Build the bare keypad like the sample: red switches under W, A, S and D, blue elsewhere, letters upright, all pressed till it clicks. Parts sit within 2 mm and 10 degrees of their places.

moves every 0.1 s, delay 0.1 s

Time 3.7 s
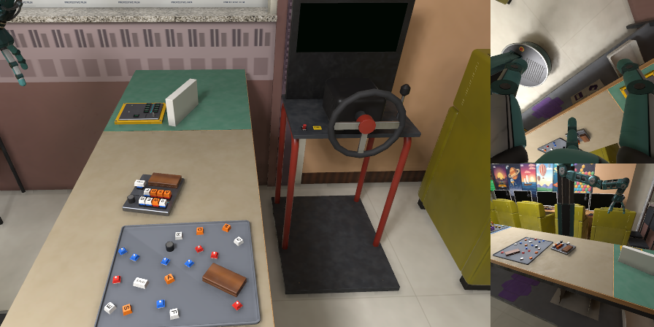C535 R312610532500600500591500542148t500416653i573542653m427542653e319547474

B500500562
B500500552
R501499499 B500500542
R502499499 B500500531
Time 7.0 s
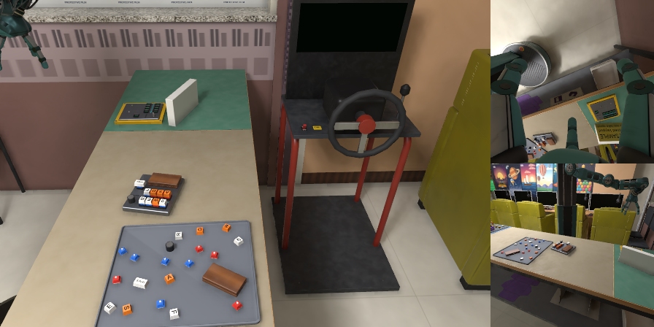C535 R316609562500600500579499561148t500416653i573542653m427542653e334548508

B558500501
B564500500
B567500500
B567500501
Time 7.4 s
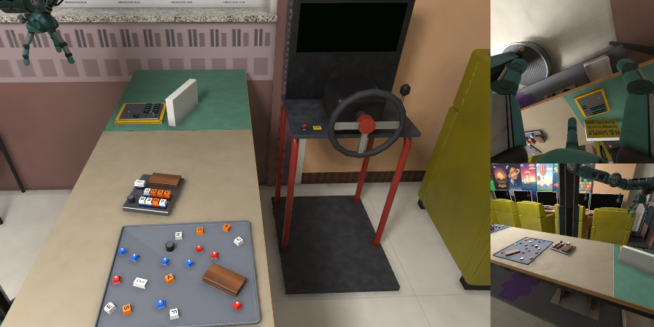C535 R335610577500600500579500561148t500416653i573542653m427542653e352548522

B564500501
B557500501
B548500500
B537500500
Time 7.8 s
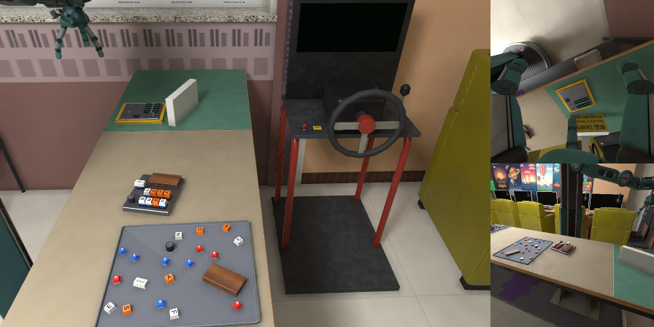C535 R356610593500600500579500561148t500416653i573542653m427542653e372548537

B525500500
hold
hold
hold
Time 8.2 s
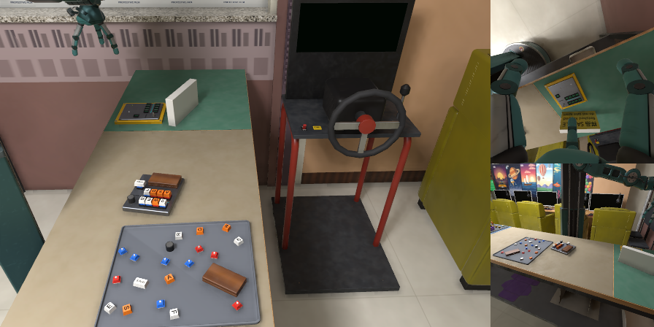C535 R365610600500600500579501561148t500416653i573542653m427542653e381548544

hold
hold
hold
hold
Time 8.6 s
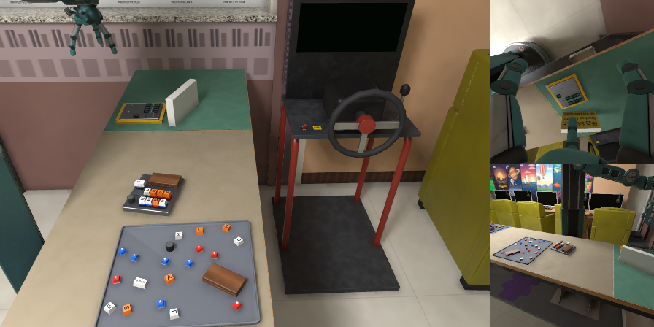C535 R363609599500600500579500561148t500416653i573542653m427542653e381548544

hold
hold
R502499511507501500500t500503500i498499500m502499500
R507498523515502501500t500508500i493496500m507496500
